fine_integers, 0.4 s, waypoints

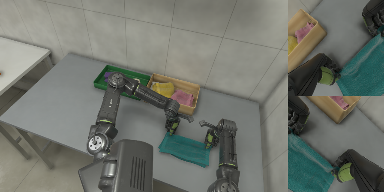R 560 79 26, -34 -25 -91, 63 66 -41, 3, tips 15 37 124, 20 54 126, 4 55 125, -13 54 122, -29 56 110. L 439 237 25, -35 -25 -90, -80 -42 42, 4, tips 15 -37 125, 21 -56 126, 3 -55 126, -14 -54 122, -29 -58 110. Base. Camera -8 -174 972, 35 57 -74, 87 -49 3
56046,7872,2640,-10837,-26571,5318,283,1547,3660,12377,2042,5402,12602,427,5483,12462,-1292,5406,12188,-2899,5601,10966,43893,23683,2473,23410,-13956,-2396,353,1497,-3663,12471,2068,-5552,12645,329,-5481,12558,-1354,-5441,12177,-2938,-5754,11028,0,0,0

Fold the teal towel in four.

56875,8511,2852,-11072,-27143,4249,2851,1488,2572,12417,2093,6824,12522,423,6797,12578,-1281,6683,12193,-2753,7023,10897,44685,24314,2674,24198,-14398,-2004,2809,1504,-2585,12440,2094,-6812,12506,406,-6791,12510,-1251,-6792,12135,-2763,-6949,10942,2,-2,0
